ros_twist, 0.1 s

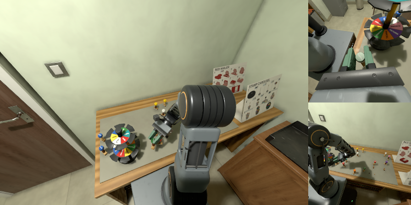R 286 34 160, -33 82 -47, 93 38 0, 24. Base. Camera 18 136 674, 70 -27 -66, -37 -93 0

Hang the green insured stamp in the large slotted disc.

twist: {linear: {x: -0.004, y: 0.161, z: -0.069}, angular: {x: 0.00, y: 0.01, z: 0.31}}
gripper: {position: 0.000}
cmd_vel: {linear: {x: 0.000, y: 0.000}, angular: {z: 0.00}}
